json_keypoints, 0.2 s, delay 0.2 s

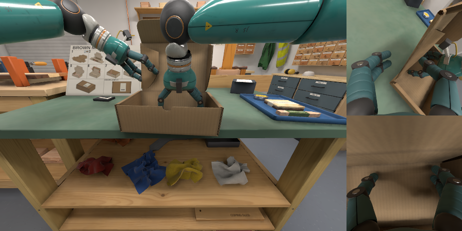R 568 -25 871, 40 -6 -92, -9 -100 3, 115, tips 0 -67 146, 12 65 146, -12 66 146. L 634 86 980, 30 -74 -60, -75 -57 34, 59, tips 0 40 146, 12 -36 146, -12 -36 146. Base. Head 0 24. Camera 194 0 1012, 91 0 -40, 0 -100 0
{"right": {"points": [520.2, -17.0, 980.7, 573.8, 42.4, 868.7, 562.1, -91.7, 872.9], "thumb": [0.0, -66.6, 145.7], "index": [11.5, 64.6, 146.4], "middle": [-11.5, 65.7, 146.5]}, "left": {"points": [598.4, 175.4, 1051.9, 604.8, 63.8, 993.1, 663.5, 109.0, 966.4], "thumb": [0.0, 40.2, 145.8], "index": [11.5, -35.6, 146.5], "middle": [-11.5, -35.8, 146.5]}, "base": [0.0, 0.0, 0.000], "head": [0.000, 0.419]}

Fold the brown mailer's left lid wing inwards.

{"right": {"points": [522.2, -18.8, 966.6, 574.2, 33.6, 854.6, 564.0, -85.5, 858.1], "thumb": [0.0, -65.6, 145.7], "index": [11.5, 64.5, 146.4], "middle": [-11.5, 53.9, 149.4]}, "left": {"points": [593.5, 179.2, 1050.0, 601.6, 67.7, 991.9, 659.6, 111.1, 967.1], "thumb": [0.0, 37.9, 145.9], "index": [11.5, -35.8, 146.3], "middle": [-11.5, -35.9, 146.3]}, "head": [0.000, 0.417]}
